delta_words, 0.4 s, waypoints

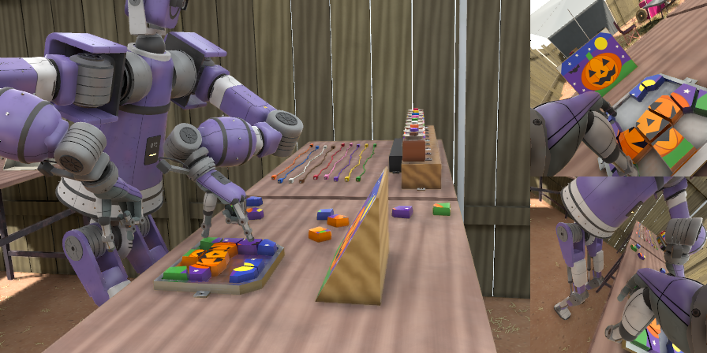R -299 320 1045, 0 100 0, 34 0 94, 32, tips 15 14 124, 15 79 126, 7 43 74, -10 40 66. L -101 357 1159, 0 100 0, -91 0 42, 66, tips 15 8 124, 15 -102 125, 6 -43 74, -10 -40 66. Base. Camera 1252, -1 20 98, 100 6 0

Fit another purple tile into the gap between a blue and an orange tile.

R right 57 down 3 away 57 ccw 5 open 2t500498500i500503500m500500500r500500500 L right 89 up 1 away 43 ccw 1 close 27t500482490i500521485m500499499r500500499 B500500500
